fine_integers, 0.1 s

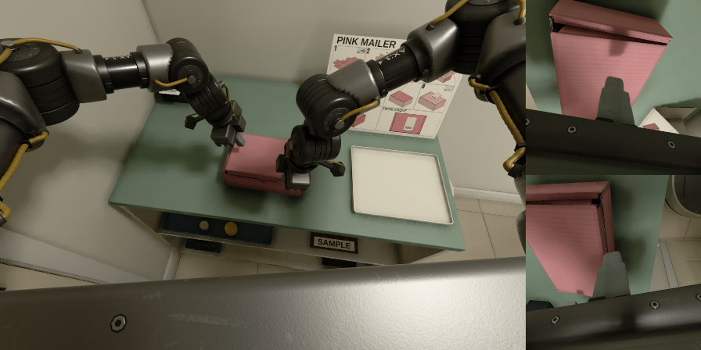R 432 -84 151, 19 16 -97, -98 7 -18, 0. L 564 33 142, 9 -29 -95, 96 -23 16, 0. Base. Camera 116 -4 730, 49 -3 -87, -6 -100 0
43238,-8437,15105,-19863,21002,-240,0,56365,3283,14177,22505,17405,-1527,0,0,0,0

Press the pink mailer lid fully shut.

43256,-8449,15068,-19863,21003,-237,32,54275,3310,12119,22223,17748,-1470,0,-8,0,1
